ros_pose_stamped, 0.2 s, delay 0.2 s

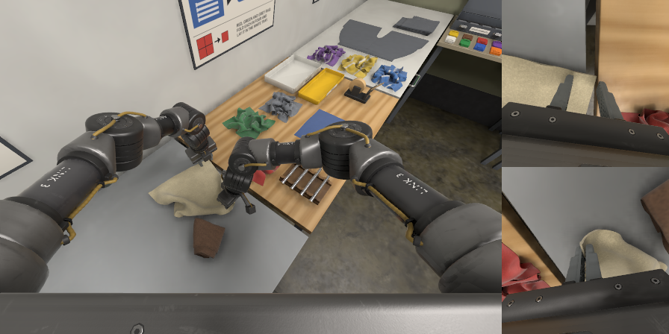R 476 73 858, 15 18 -97, -77 64 0, 4. L 668 193 843, 21 3 -98, 60 -79 10, 39. Base. Head 0 54. Camera 123 0 1559, 58 0 -81, 0 -100 0
right_pose: {position: {x: 0.4756, y: 0.0733, z: 0.8577}, orientation: {x: -0.419, y: 0.900, z: 0.052, w: 0.109}}
right_gripper: {position: 0.0043}
left_pose: {position: {x: 0.6683, y: 0.1932, z: 0.8433}, orientation: {x: 0.941, y: 0.321, z: 0.103, w: 0.019}}
left_gripper: {position: 0.0391}
base: {forward: 0.0000, left: 0.0000, turn_left: 0.000}
head: {pan: 0.001, tilt: 0.950}

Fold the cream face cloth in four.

right_pose: {position: {x: 0.4758, y: 0.0733, z: 0.8575}, orientation: {x: -0.418, y: 0.900, z: 0.052, w: 0.109}}
right_gripper: {position: 0.0000}
left_pose: {position: {x: 0.6689, y: 0.1930, z: 0.8401}, orientation: {x: 0.941, y: 0.321, z: 0.103, w: 0.019}}
left_gripper: {position: 0.0396}
head: {pan: 0.002, tilt: 0.949}
